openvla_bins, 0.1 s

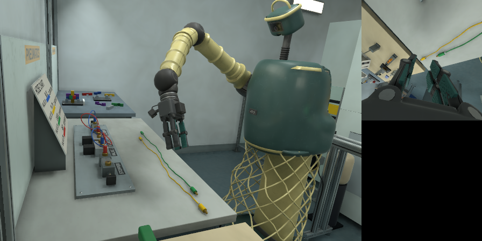R -13 76 830, 17 95 -27, 55 13 82, 36. Camera 448, 10 -97 -24

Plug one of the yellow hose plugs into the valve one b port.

137 133 120 122 138 119 81
